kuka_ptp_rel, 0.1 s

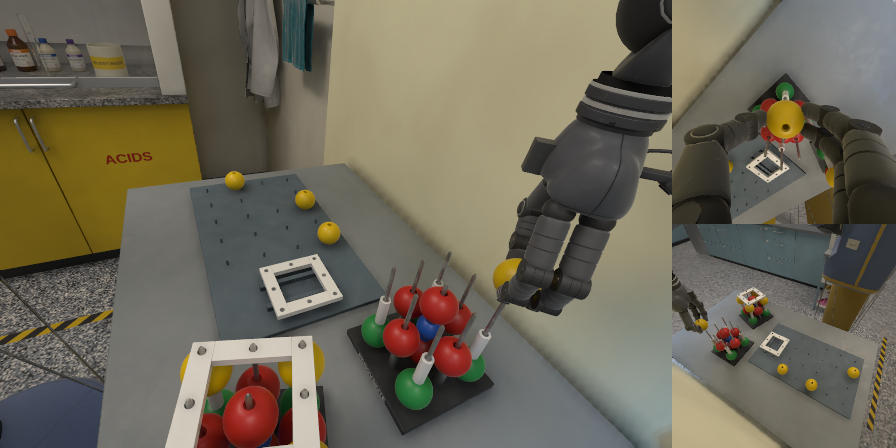R joints 118 31 -132 68 -74 31 -106, 945 -406 229, 0 0 -100, -66 -75 0, 42, tips 0 -32 176, 15 31 177, -15 33 178. Torso joints 689. Base. Camera 628 -567 471, 34 74 -59, 93 -35 9

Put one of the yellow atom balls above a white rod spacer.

PTP_REL {A1 -0.05, A2 0.19, A3 0.10, A4 0.34, A5 0.25, A6 -0.41, A7 0.29}
GRIP(27.2)
